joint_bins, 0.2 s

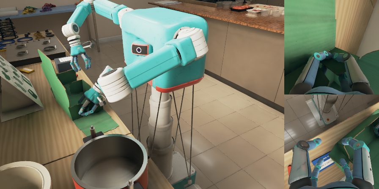R joints 79 93 -90 128 110 -57 23, 327 -301 121, -7 34 -94, 95 32 5, 70, tips 0 -42 123, 42 0 123, 0 42 123, -41 0 123. L joints 77 17 -94 108 27 -92 -14, 430 0 33, 72 -1 -70, 45 77 45, 2, tips 0 8 122, 9 0 122, 0 -7 123, -7 0 123. Torso joints 482. Base. Camera 563 896 607, -39 -77 -50, -88 47 -4

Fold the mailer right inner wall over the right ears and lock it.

118 147 127 109 153 122 115 143 128 128 128 128 128 128 128 128 128 128 128 128 128 128 128 128 128 128 128 0 128 128 128 128 128 128 128 128 128 128 128 128 128 128 128 128
